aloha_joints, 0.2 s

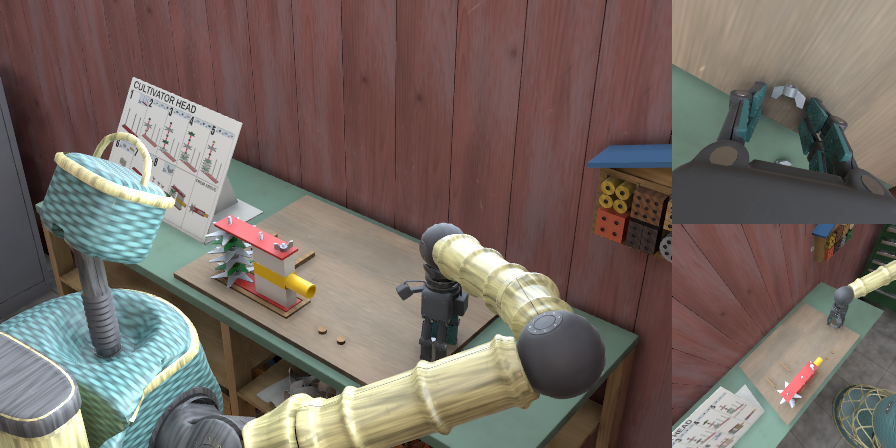R joints 139 53 43 121 -68 -73 -48, 610 -267 31, -1 0 -100, 98 21 -1, 54. Torso joints 471. Camera -588 -949 1194, 67 52 -54, 60 -80 -3
[2.419, 0.918, 0.757, 2.120, -1.188, -1.273, -0.841, 0.48, 0.471]

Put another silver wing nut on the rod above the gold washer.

[2.419, 0.917, 0.757, 2.122, -1.187, -1.272, -0.840, 0.33, 0.471]
